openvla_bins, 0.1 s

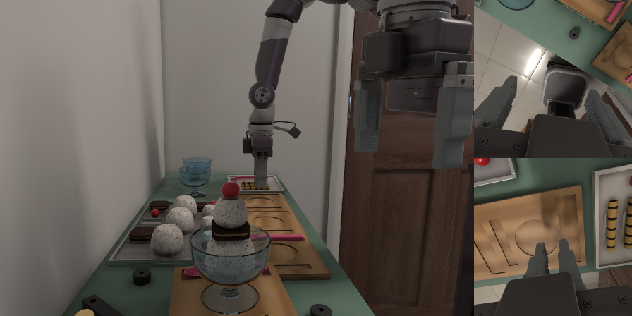R 61 63 880, 0 99 17, -4 -17 98, 18. L 178 -11 363, -1 98 18, -38 -17 91, 94. Base. Camera 272, 1 -98 -18

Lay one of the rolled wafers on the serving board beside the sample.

127 124 147 128 128 128 48 128 128 128 128 128 128 255 128 128 128
